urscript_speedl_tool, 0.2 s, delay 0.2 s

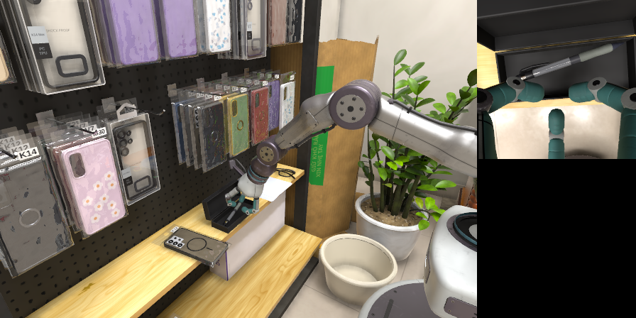R -14 488 749, -40 88 26, 89 30 35, 25, tips 0 -19 111, 17 10 111, -16 9 111. Camera 540, -1 41 91, 100 3 0

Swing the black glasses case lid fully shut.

speedl(in_tool([-0.074, -0.045, -0.050, 0.14, 0.15, -1.32]), a=5)
rq_move(200)
set_thumb([0.000, 0.000, 0.000])
set_index([0.000, 0.000, 0.000])
set_middle([0.000, 0.000, 0.000])
